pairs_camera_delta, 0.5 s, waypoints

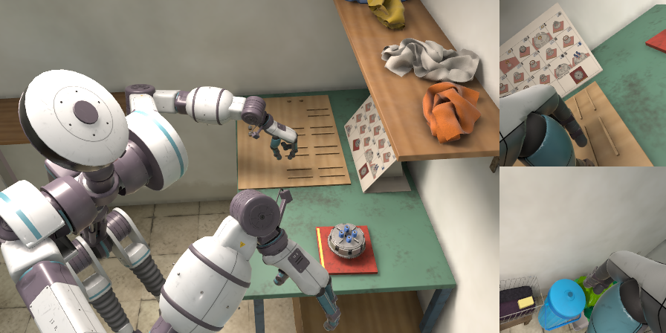R 120 286 982, 5 71 70, 75 44 -50, 119, tips 21 -14 152, 30 130 154, 6 130 155. L 141 -44 1823, 5 71 71, -100 6 1, 10, tips 22 -36 153, 24 -79 155, 9 -54 93. Base. Camera 1351, -4 -72 -69

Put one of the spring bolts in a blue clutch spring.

R: position x=+0 y=+1 z=+0 rotation rx=+0.0 ry=+0.0 rz=+0.0 thumb thumb_x=+0 thumb_y=+0 thumb_z=+0 | L: position x=-79 y=-102 z=+146 rotation rx=-0.5 ry=-1.3 rz=-0.5 grip=-1 thumb thumb_x=+0 thumb_y=+0 thumb_z=+0 index index_x=+0 index_y=-1 index_z=+1 middle middle_x=+0 middle_y=+0 middle_z=+0 | base forward=+0 left=+0 turn_left=+0.0
